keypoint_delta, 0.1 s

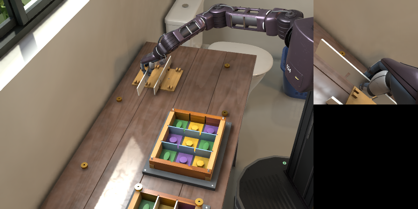R -108 979 1292, -6 100 2, -95 -6 32, 0, tips 13 35 104, 20 45 106, 5 46 105, -9 35 48, -18 34 44. Base. Camera 1076, -5 67 74, 100 7 0

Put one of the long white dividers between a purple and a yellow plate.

R515495447510500496510502496t507539472i494478487m498480487r500500500l500500500
